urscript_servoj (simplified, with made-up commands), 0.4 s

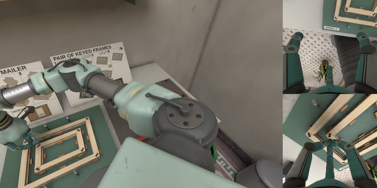R joints 83 20 -92 74 -129 103 44, 582 -113 89, 1 -4 -100, -94 35 -2, 2, tips 0 -10 146, 9 5 147, -6 4 146. L joints 108 27 -94 108 -108 109 -45, 444 86 279, 0 0 -100, 0 -100 0, 142, tips 0 82 147, 71 -41 147, -71 -41 147. Torso joints 441. Base. Head -65 44. Camera 62 -75 620, 29 -65 -70, -91 -42 0
right: servoj([1.4491, 0.3462, -1.6132, 1.2994, -2.2508, 1.7902, 0.7676])
right: rq_move(251)
right: set_thumb([0.000, -0.010, 0.146])
right: set_index([0.009, 0.005, 0.147])
right: set_middle([-0.006, 0.004, 0.146])
left: servoj([1.8921, 0.4706, -1.6340, 1.8820, -1.8868, 1.9006, -0.7794])
left: rq_move(0)
left: set_thumb([0.000, 0.082, 0.147])
left: set_index([0.071, -0.041, 0.147])
left: set_middle([-0.071, -0.041, 0.147])
set_torso([0.441])
set_base([0.000, 0.000, 0.0000])
set_head([-1.1415, 0.7717])

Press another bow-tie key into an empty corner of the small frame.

right: servoj([1.4086, 0.3372, -1.6162, 1.2521, -2.2477, 1.7574, 0.7474])
right: rq_move(255)
right: set_thumb([0.000, -0.004, 0.143])
right: set_index([0.000, -0.003, 0.141])
right: set_middle([-0.002, 0.002, 0.144])
set_base([0.000, 0.000, -0.0001])
